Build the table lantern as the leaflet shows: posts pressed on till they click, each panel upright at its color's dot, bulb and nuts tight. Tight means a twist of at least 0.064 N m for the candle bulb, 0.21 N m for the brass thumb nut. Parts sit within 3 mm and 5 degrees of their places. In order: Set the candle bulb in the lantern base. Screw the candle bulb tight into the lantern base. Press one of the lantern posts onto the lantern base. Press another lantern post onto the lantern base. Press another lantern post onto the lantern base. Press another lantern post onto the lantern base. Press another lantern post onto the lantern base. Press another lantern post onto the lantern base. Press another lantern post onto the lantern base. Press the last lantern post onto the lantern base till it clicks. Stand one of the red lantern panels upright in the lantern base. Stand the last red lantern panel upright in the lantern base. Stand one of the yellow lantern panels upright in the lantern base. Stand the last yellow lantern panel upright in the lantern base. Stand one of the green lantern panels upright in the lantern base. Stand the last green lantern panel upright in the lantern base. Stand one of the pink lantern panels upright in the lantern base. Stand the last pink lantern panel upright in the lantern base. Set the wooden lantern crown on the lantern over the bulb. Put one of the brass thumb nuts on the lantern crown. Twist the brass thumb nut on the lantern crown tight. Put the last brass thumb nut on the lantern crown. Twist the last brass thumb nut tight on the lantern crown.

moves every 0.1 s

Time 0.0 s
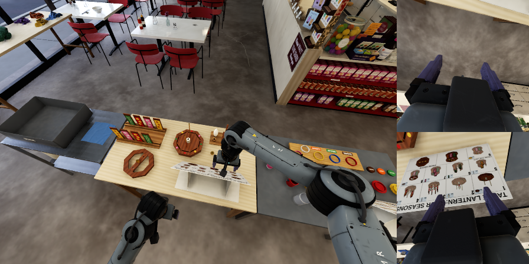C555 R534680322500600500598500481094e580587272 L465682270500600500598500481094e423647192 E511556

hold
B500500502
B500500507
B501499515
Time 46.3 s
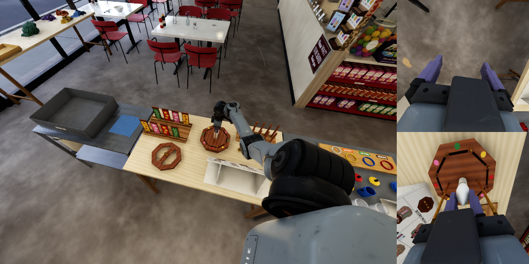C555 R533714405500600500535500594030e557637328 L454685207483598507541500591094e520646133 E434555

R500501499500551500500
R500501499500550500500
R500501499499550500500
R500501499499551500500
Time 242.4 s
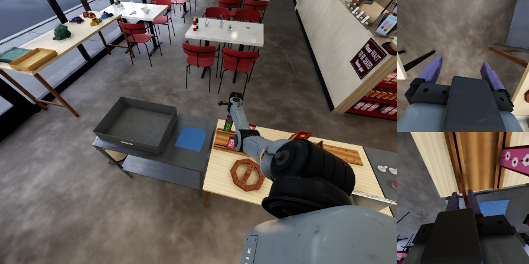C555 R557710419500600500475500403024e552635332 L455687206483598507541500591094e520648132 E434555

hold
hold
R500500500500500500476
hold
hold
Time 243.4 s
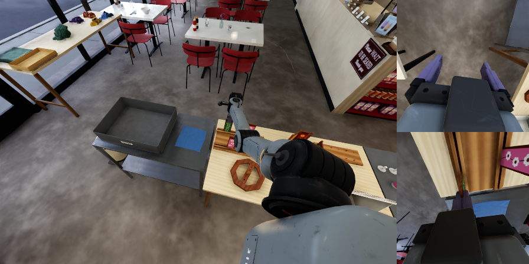C555 R557710419500600500475500403005e551635331 L455687206483598507541500591094e520648132 E434555

R500491500
R501482500
R507479502500499500500
R515479503500497500500
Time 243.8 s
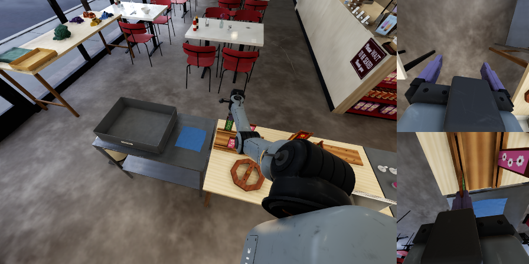C555 R559703420500600500476500403005e552636330 L455687206483598507541500591094e520648132 E434555

R525476505500491500500
R532474505499485500500
R537474504499482500500
R538475503500482500500
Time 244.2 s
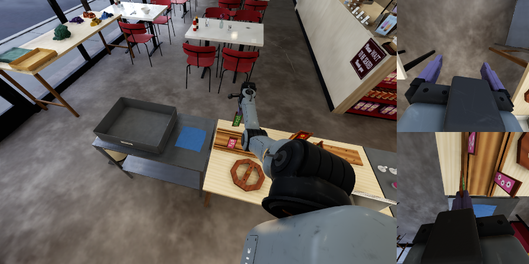C555 R573692422500600500499500400005e559634332 L455687206483598508541500591094e521648132 E434555

R539478501500483500500
R540480500500483500500
R541483498500482500500
R542485495500482500500
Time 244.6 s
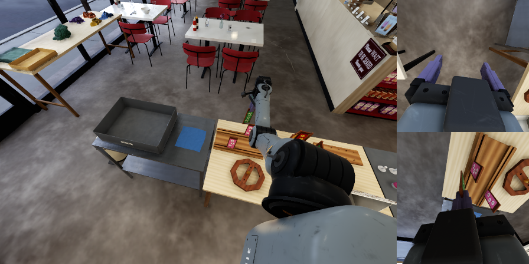C555 R591683421500600500526500403005e567632333 L455687206483598508541500591094e521648132 E434555

R542489491500483499500
R542493489500483499500
R541497485499482500500
R540501481500482500500
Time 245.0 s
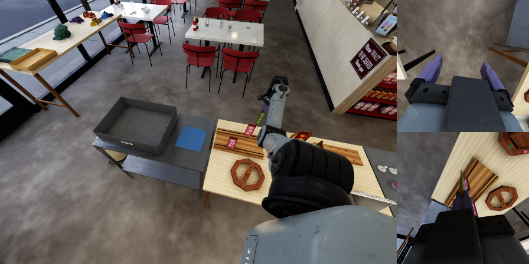C555 R610680415500600500551500414005e575630332 L455687206483598508541500591094e521648132 E434555

R538505478500483500500
R536509474500483500500
R533512472500482499500e514506486
R530515470499482499500
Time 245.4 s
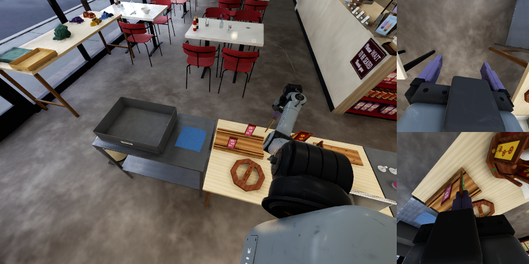C555 R625685403501600500573500432005e582633326 L455687206483598507541500591094e521648132 E434555

R528515468499483500500
R526516467500483500500
R525517467500483500500
R524517466499483500500
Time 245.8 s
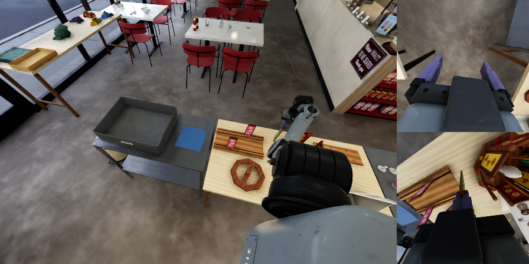C555 R637692388500600500588500453005e586637318 L455687206483598507541500591094e520648132 E434555

R525516467500483500500
R525516469500485500500
R523514477499491500500
R519510486500497500500
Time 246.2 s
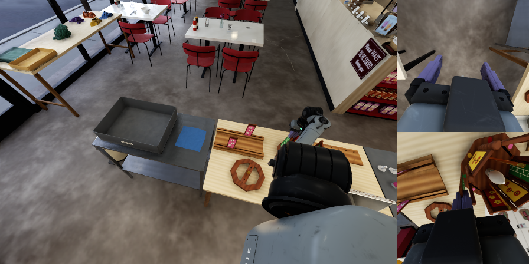C555 R647699377500600500595500470005e591638311 L455687206483598507541500591094e521648132 E434555

R511504494
hold
hold
hold
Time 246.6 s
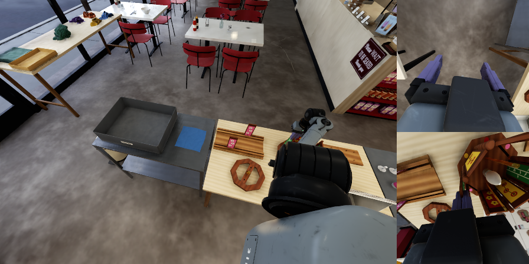C555 R649699376500600500595500470005e593638310 L455687206483598507541500591094e520648132 E434555

R503501499
R506502498500499500500
R507502498
R505502499
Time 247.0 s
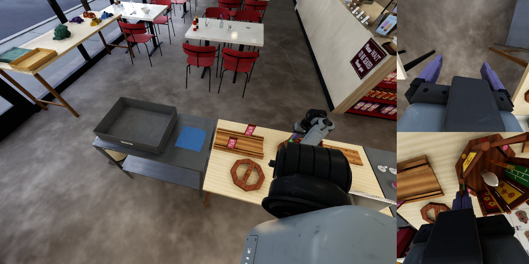C555 R651700375500600500596500471005e594637310 L455687206483598507541500591094e520648132 E434555

R502504499
R500507499
R500509500
R500511500
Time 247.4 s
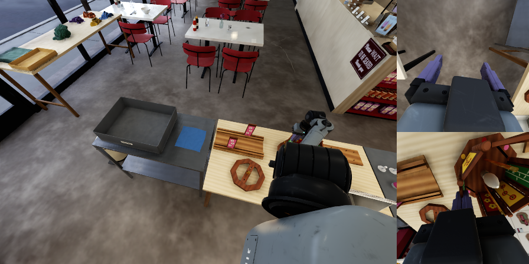C555 R652703375500600500596500471005e595636309 L455687206483598507541500591094e520648132 E434555

R500512500
R500511500
R500506500
hold
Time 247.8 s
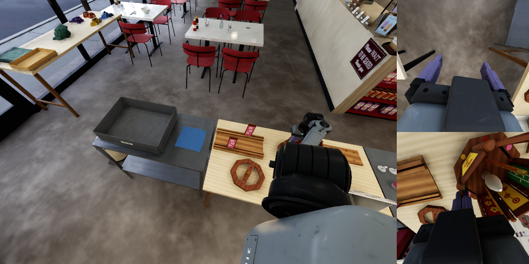C555 R652707375500600500596500471005e597636309 L455687206483598508541500591094e520648132 E434555

hold
R499502500500500500519
hold
hold
hold
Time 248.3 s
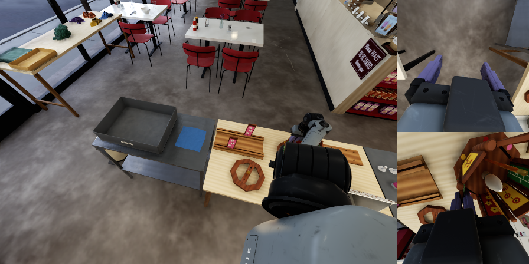C555 R651707375500600500596500471017e596636309 L455687206483598507541500591094e520648132 E434555

hold
hold
hold
hold
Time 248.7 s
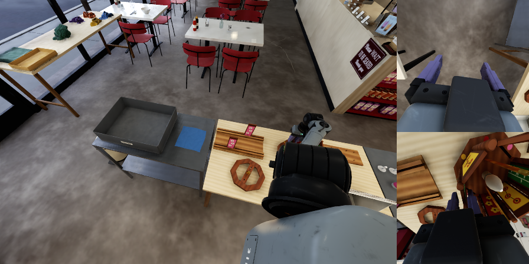C555 R651707375500600500596500471024e596636309 L455687206483598507541500591094e520648132 E434555

R500489500
R500479501
R498475503500502500500
R495476505500505500500
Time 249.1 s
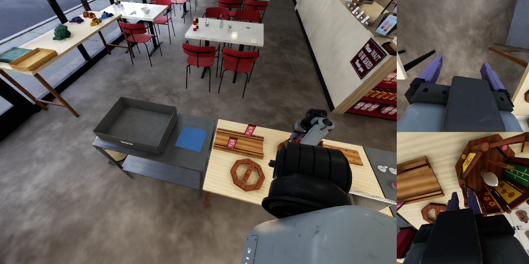C555 R651698375500600500595500469024e594637310 L455687206483598507541500591094e520648132 E434555

R489483510500511500500
R484491515500515500500
R482497517500517500500
R481500518500518500500
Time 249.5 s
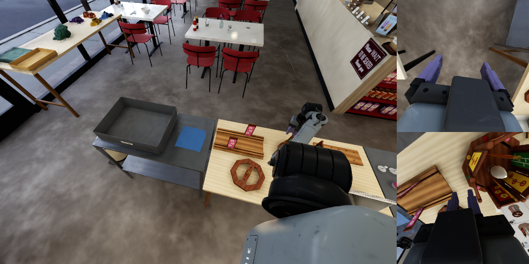C555 R644695382500600500585500448024e589638313 L455687206483598507541500591094e520648132 E434555

R481502517500518500500
R480502517500518500500
R480502517500518500500
R480502517500517500500
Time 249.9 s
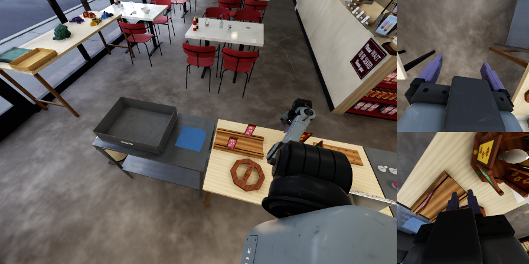C555 R635696390500600500567500426024e585639316 L455687206483598507541500591094e520648132 E434555

R480503515500517500500
R479503515500518500500
R478503514500518500500
R478502514501517500500
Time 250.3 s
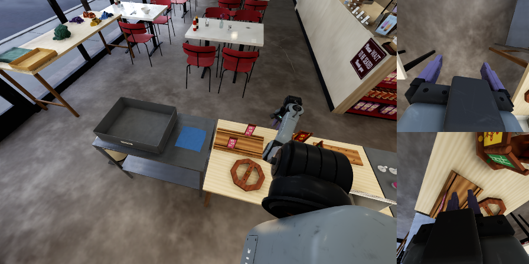C555 R626697396500600500545500411024e581639318 L455687206483598507541500591094e520648132 E434555

R477502513501517500500
R477502511500518500500
R477502511500518500500
R477503511500518500500
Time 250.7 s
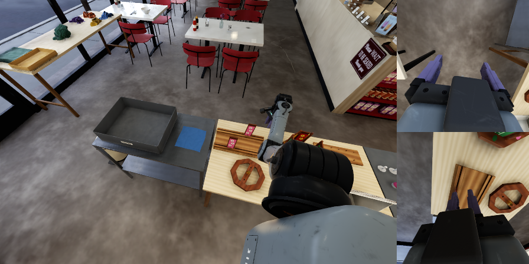C555 R615698402501600500518500402024e576640320 L455687206483598507541500591094e520648132 E434555

R476503510500517500500
R476503510500517500500
R476504509500518500500
R476505509500518500500
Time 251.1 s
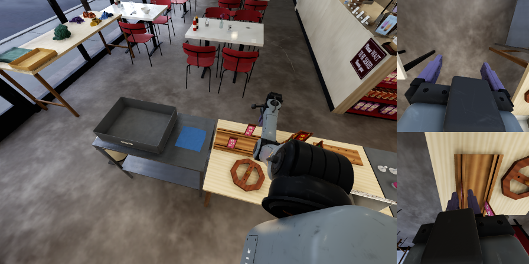C555 R605700406501600500491500400024e572640322 L455687206483598507541500591094e520648132 E434555

R475506509501516501500
R476507508501513500500
R482511505500507500500
R490515503
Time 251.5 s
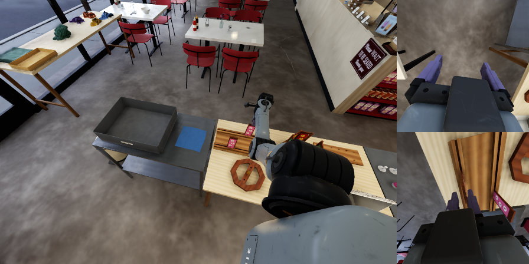C555 R596704409500600500475500403024e567640323 L455687206483598507541500591094e520648132 E434555

R497519502500500500500
R499519501
R500512500
hold
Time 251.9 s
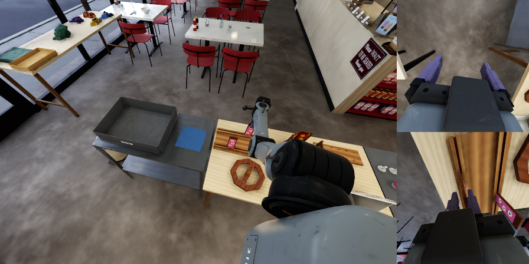C555 R595710409500600500475500403024e566639325 L455687206483598507541500591094e520648132 E434555

hold
hold
R500500500500500500476
R500500500
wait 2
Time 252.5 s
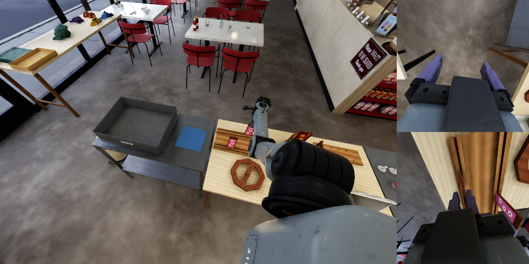C555 R595710409500600500475500403011e566639325 L455687206483598507541500591094e520648132 E434555

hold
hold
hold
hold
R500491500
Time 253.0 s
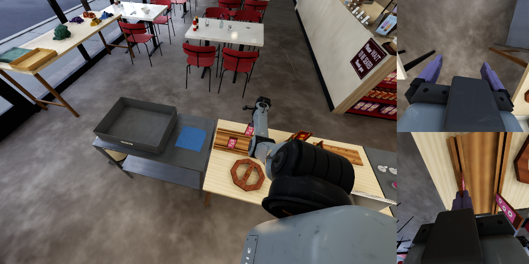C555 R595710409500600500475500403005e566639325 L455687206483598507541500591094e520648132 E434555

R500482500500501500500
R502475500500504500500
R503470501500508500500
R505466502499513500500
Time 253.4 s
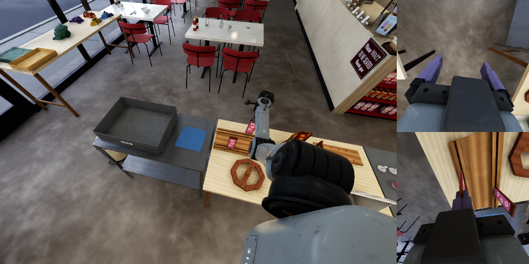C555 R596698409500600500466501406005e567640324 L455687206483598507541500591094e520648132 E434555

R507465502499516500500
R509464503500517500500
R509465503500517500500
R509466503500517500500
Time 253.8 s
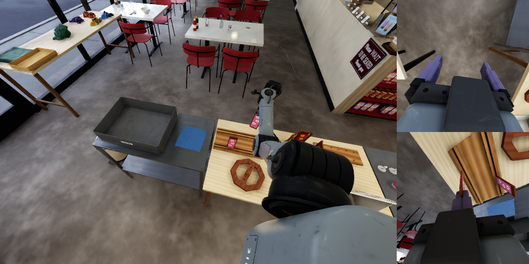C555 R600682411500600500443500418005e570637326 L455687206483598507541500591094e520648132 E434555

R509465503500517500500
R510465503499517500500e510490507
R510466503499517501500e509490508
R509471503500513501500e510490508
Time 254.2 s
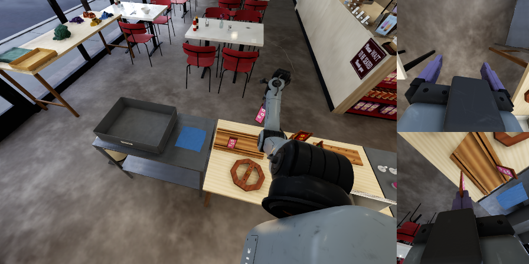C555 R604667412500600500424500435005e575633329 L455687206483598507541500591094e521648132 E434555

R506478502500508500500
R503488501
hold
R500500500
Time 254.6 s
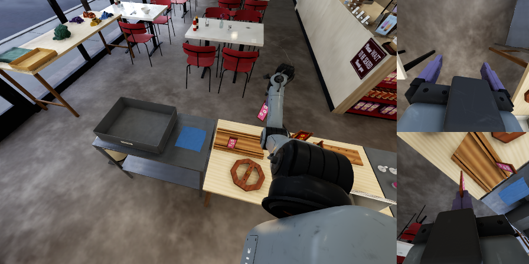C555 R605662412500600500421500439005e577630331 L455687206483598507541500591094e520648132 E434555

hold
hold
R500495500e500495500 L500495500e500494500
R500487500e500486499 L500487500e500486500
R500480501e500481500 L500480500e500480500
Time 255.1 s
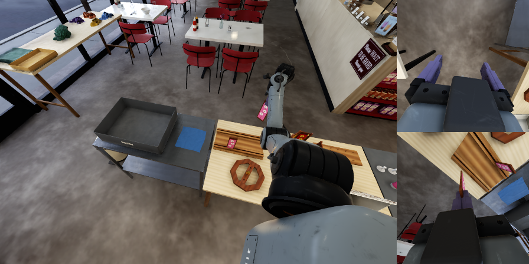C555 R606658414500600500422500438005e579626333 L458683206483598507540500591094e524644134 E434555

R500479500e500480500 L500479500e500480500
R500483500e500482499 L500483500e500481500
R500491500e499489499 L500491500e500488500
hold
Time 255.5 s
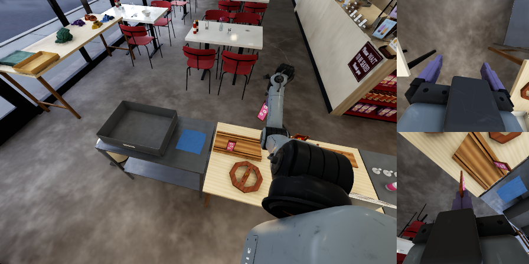C555 R607661412500600500421500438005e579630331 L458686205483598507541500591094e524647132 E434555

hold
hold
hold
hold
B496499498
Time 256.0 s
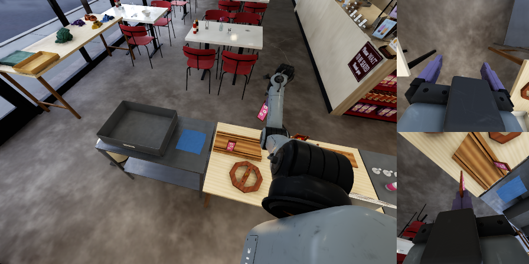C555 R607662412500600500422500438005e579630331 L458686205483598507541500591094e524648132 E434555

B487497494
B474493489
B462491484
B452490480
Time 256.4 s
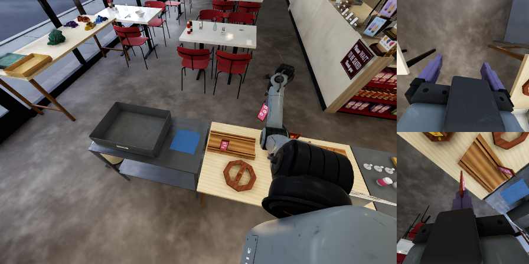C554 R612658415500600500421500438005e584627333 L462683208483598507541500591094e527644134 E434555

B445489477
B442487475
B441486474
B443486475
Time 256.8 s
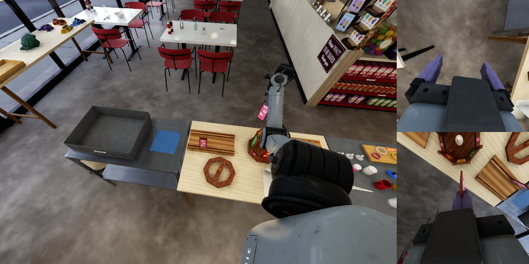C555 R609665414500600500421500438005e581634332 L458690207483598507541500591094e524651134 E434555

B447488477
B455489480
B465491484
L498499501 B476494490
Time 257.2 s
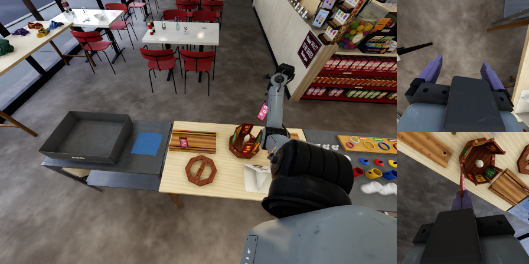C555 R610661412500600500421500438005e582629331 L461686205483598507541500591094e526647132 E434555

B489497495
hold
hold
hold
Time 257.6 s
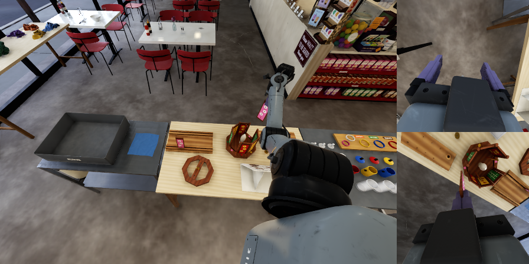C555 R605662413500600500422500437005e578631332 L457687205483598507540500592094e524649132 E434555

hold
hold
hold
R500512501
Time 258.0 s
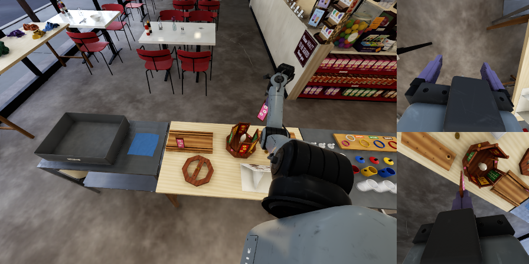C555 R605663414500600500422500437005e578631332 L458687205483598507540500592094e524648132 E434555

R500525503
R500539504
R500548504
R498553501
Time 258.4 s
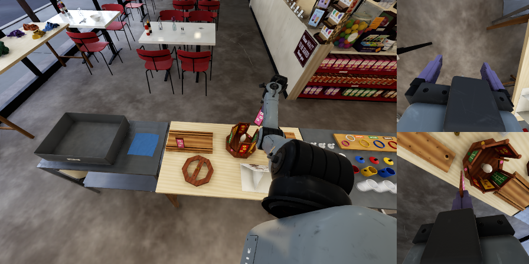C555 R605681415500600499422499437005e575632332 L458687205483598507540500592094e524648132 E434555

R496554498
R493554495
R491550493
R492540493
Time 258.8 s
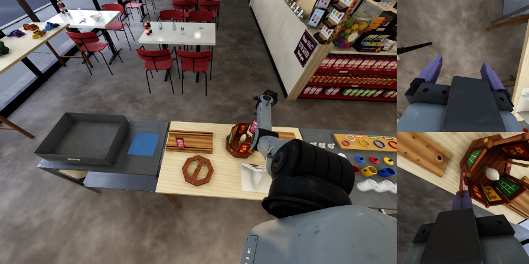C555 R602704412500600499422499437005e570634331 L458687205483598507540500592094e524648132 E434555

R494529494501500500500
R497515497
hold
hold
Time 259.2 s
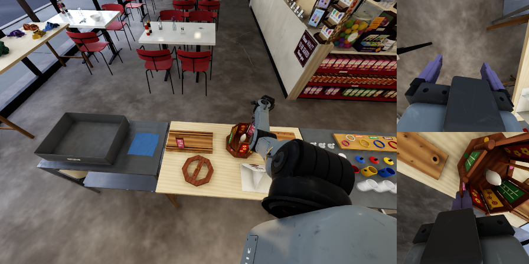C555 R601710411500600500422500437005e568635330 L458687205483598507540500592094e524648132 E434555

hold
R497500498
R494500496
R494501496
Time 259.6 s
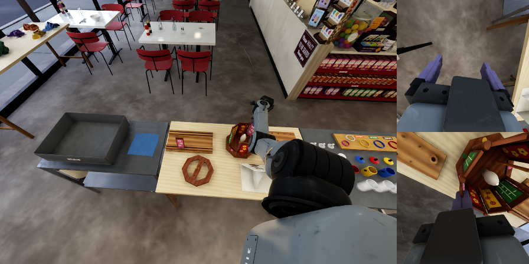C555 R599710410500600500422500437005e567636329 L458687205483598507540500592094e524648132 E434555

R497503497
R499505499
R499507500
R500508500
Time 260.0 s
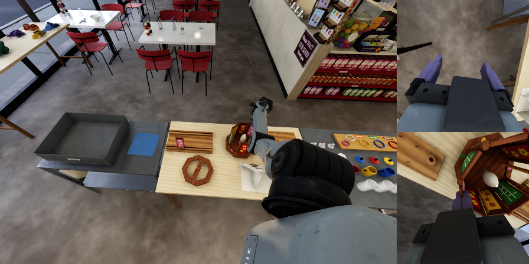C555 R598713410500600500422500437005e567637329 L458687205483598507540500592094e524648132 E434555

R500510500
R500511500
R500511500
R500507500
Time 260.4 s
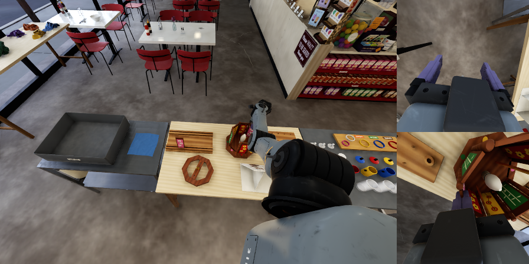C555 R599717410500600500422500437005e567636330 L458687205483598507540500592094e524648132 E434555

hold
hold
hold
R500501500500499500519
hold
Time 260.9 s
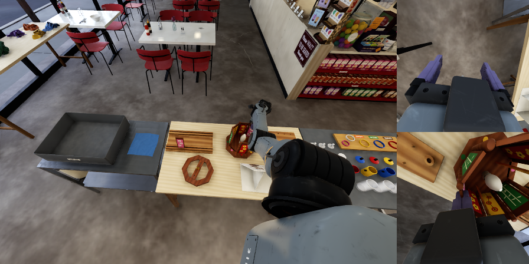C555 R599717410500600499423499437005e567635330 L458687205483598507540500592094e524648132 E434555

hold
hold
hold
hold
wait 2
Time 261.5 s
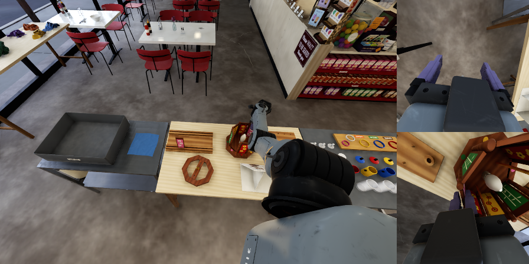C555 R599717410500600500423500437021e567635330 L458687205483598507540500592094e524648132 E434555

hold
hold
hold
hold
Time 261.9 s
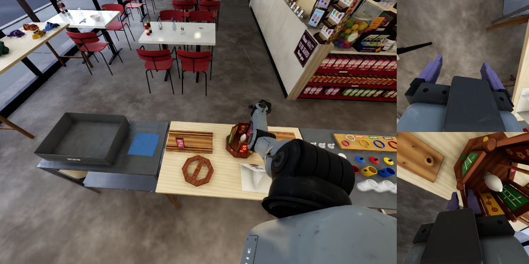C555 R599717410500600500423500437024e567635330 L458687205483598507540500592094e524648132 E434555

R500489500
R499478500
R497472501
R492471502500499500500
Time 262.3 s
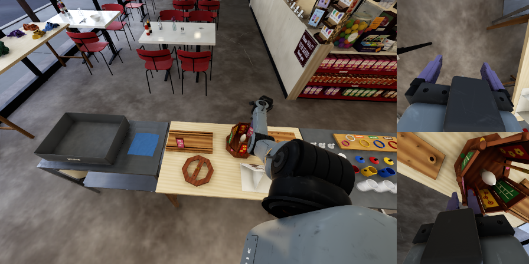C555 R597708410500600500423500437024e566637328 L458687205483598507540500592094e524648132 E434555

R479473505500496500500
R465478508500493500500
R456484508500491500500
R452490508500491500500
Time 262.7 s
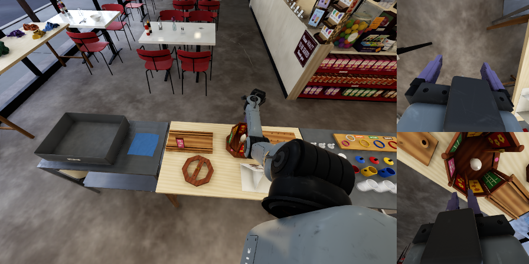C555 R582699413500600501430501428024e563639326 L458687205483598507540500592094e524648132 E434555

R449495507499491500500
R449499505499491501500e484502498
R449501503500490501500e483503496
R450504500500490500500
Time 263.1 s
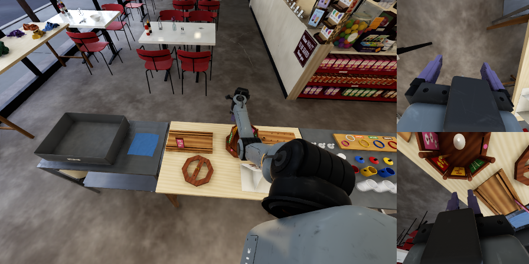C555 R559698415500600500442500419024e555640325 L458687205483598507540500592094e524648132 E434555

R448505499500491500500
R449506496500491501500
R450507493500491501500
R450508491500491500500
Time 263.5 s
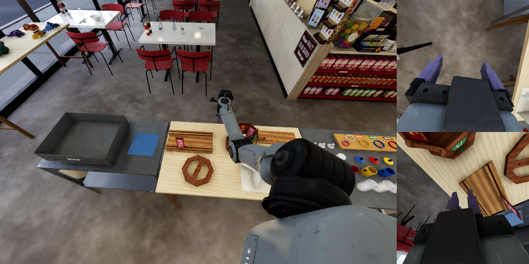C555 R536701412500600500453500412024e547641324 L458687205483598507540500592094e524648132 E434555

R451508490500490500500
R451508488500490501500
R452508486500491501500
R451507485500491500500
